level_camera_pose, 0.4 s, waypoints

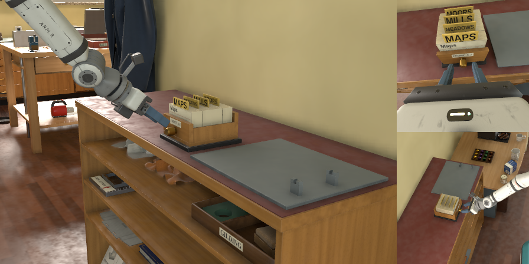R -98 281 1135, 67 63 40, 51 0 -86, 44. Base. Camera 354, 0 27 96, 100 0 0
R476570534567563540551500414044 B500500500

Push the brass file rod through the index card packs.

R471559531567563539551500414044
